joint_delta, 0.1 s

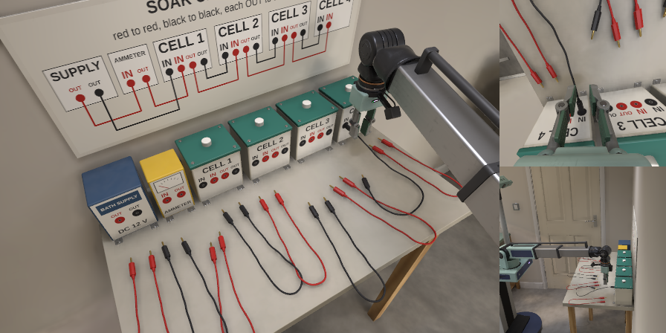R joints 15 98 186 222 0 -98 -6, 882 -222 96, 0 0 -100, 15 99 0, 22. Torso joints 565. Base. Camera 441 306 629, 64 -29 -72, -47 -88 -6

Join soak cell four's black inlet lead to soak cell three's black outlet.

R494506471471499494631500 B500500500
